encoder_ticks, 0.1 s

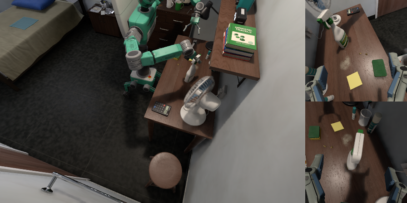R joints 128 66 64 103 124 59 -29, 534 -330 290, 34 55 -76, 85 -52 0, 116. L joints 143 15 32 102 30 -41 76, 477 11 282, -6 -77 -64, -99 13 -7, 116. Torso joints 231. Base. Camera 449 -1246 1030, -13 51 -85, 96 27 2
3506,2802,2771,3223,3460,2717,1721,116,3671,2214,2417,3212,2388,1580,2911,116,231,0,0,2048

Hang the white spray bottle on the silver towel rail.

3474,2788,2761,3223,3456,2683,1710,100,3671,2214,2416,3211,2388,1579,2911,116,231,0,0,2048
